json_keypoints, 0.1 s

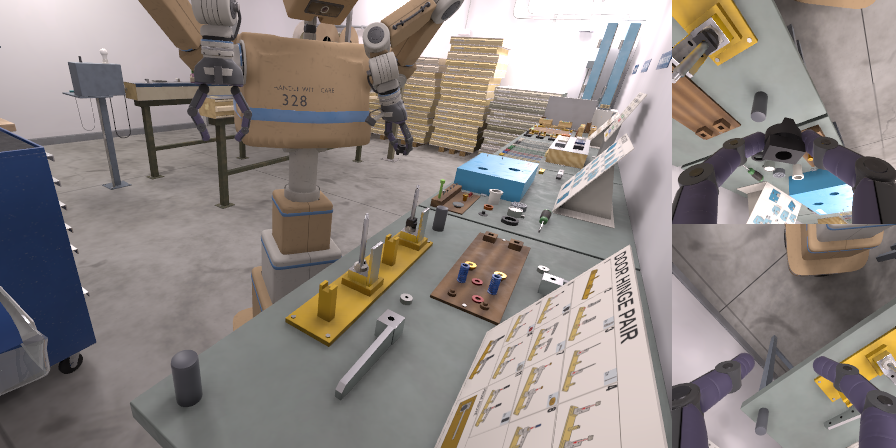R 357 -292 1146, 0 0 -100, 12 99 0, 50, tips 0 -33 146, 0 33 147. L 250 223 1083, -6 42 -90, -99 -14 0, 25, tips 0 21 146, 0 -21 146. Base. Camera 1152 -359 1311, -83 36 -42, 36 93 8
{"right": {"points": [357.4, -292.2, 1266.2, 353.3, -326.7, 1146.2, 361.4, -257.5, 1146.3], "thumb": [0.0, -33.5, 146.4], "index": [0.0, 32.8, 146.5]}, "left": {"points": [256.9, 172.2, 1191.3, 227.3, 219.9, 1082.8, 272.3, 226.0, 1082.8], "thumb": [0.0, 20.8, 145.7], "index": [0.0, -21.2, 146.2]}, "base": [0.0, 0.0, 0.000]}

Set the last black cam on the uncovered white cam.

{"right": {"points": [356.2, -291.8, 1266.7, 352.0, -326.4, 1146.7, 360.1, -257.1, 1146.7], "thumb": [0.0, -34.1, 145.6], "index": [0.0, 32.6, 146.7]}, "left": {"points": [255.6, 172.4, 1191.6, 233.4, 221.1, 1083.1, 263.9, 225.3, 1083.1], "thumb": [0.0, 6.0, 140.6], "index": [0.0, 1.2, 137.9]}, "base": [4.7, 0.0, -0.013]}
